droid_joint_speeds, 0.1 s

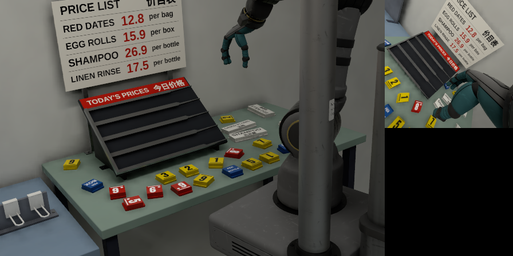R joints -22 -16 -48 109 5 48 -27, 412 -167 291, 0 1 -100, 100 -7 0, 57, tips 13 6 105, 18 74 106, 3 76 105. Torso joints 512. Base. Camera -465 758 574, 71 -61 -34, -67 -74 -7

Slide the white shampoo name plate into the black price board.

[-0.13, 1.16, -0.89, -0.11, 1.88, -0.06, -1.44, 0.41, 0.002, 0.111, 0.001, 0.000, -0.074, 0.001, 0.000, -0.029, 0.000, 0.000, 0.000, 0.000, 0.00]
